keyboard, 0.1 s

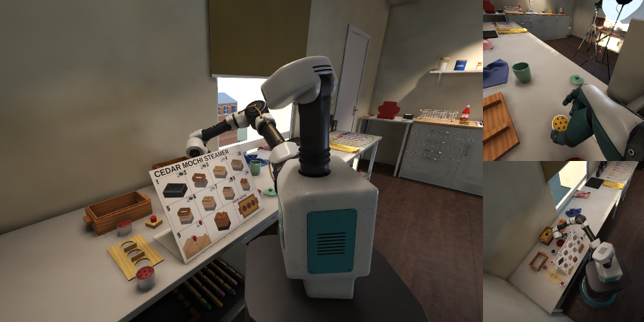R -81 427 1002, 6 85 52, 99 0 -11, 37, tips 15 11 124, 15 83 125, 6 43 74, -10 40 66, -22 39 60. Base. Camera 1399, 0 34 94, 100 -1 0

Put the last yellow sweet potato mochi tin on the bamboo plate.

> f3
